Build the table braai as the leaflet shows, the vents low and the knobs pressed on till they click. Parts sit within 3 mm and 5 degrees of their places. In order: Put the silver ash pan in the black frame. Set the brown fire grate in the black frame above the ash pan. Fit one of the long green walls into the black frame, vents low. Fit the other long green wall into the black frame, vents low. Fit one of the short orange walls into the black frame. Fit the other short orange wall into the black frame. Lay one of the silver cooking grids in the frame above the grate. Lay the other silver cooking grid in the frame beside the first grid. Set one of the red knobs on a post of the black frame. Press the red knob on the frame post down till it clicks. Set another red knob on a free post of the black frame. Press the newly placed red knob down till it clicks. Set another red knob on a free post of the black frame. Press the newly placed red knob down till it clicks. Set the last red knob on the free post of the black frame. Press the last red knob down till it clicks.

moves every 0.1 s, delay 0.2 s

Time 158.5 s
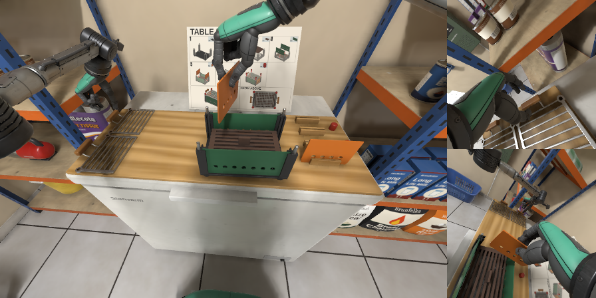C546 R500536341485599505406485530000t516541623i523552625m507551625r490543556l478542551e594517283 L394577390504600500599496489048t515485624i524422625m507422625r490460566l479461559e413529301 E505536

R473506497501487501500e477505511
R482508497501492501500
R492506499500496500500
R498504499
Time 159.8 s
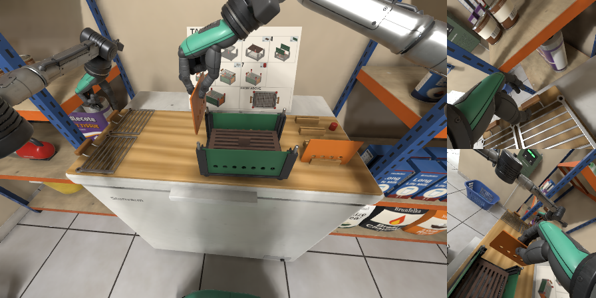C545 R485541340484599501401484507000t516541623i523552625m507552625r490543556l478542551e579521291 L394577390504600500599496489048t515485624i524422625m507422625r490460566l479461559e413530301 E505536

R500508499501498499500
R500510499
R501511499501499500500
R501511499t508550460
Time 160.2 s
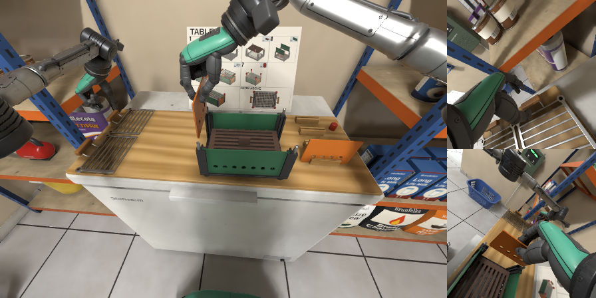C545 R485545340485599502401485504000t516541623i523552625m507552625r490543556l478542551e580522291 L394577390504600500599496489048t515485624i524422625m507422625r490460566l479461559e413530301 E505536

R500510499
R500509499
R500508500
R500506500
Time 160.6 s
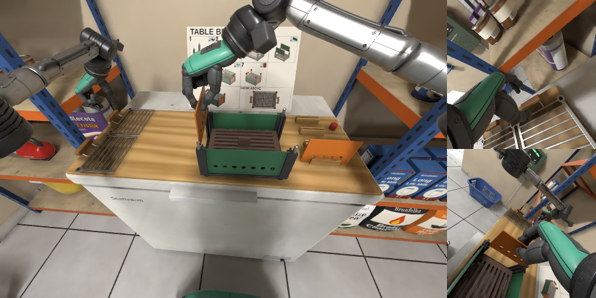C545 R485550340485599503401485503000t515541623i523552625m507552625r490543556l478542551e581525291 L394577390504600500599496489048t515485624i524422625m507422625r490460566l479461559e413530301 E505536

R500503499
hold
hold
hold
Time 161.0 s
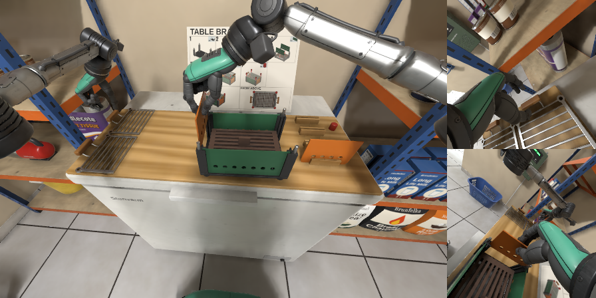C545 R485552340485599503401485503000t515541623i523552625m507552625r490543556l478542551e581527291 L394577390504600500599496489048t515485624i524422625m507422625r490460566l479461559e413530301 E505536

R500501500
R500503500
R500509499499501499500e502500499
R500514499
R500519499
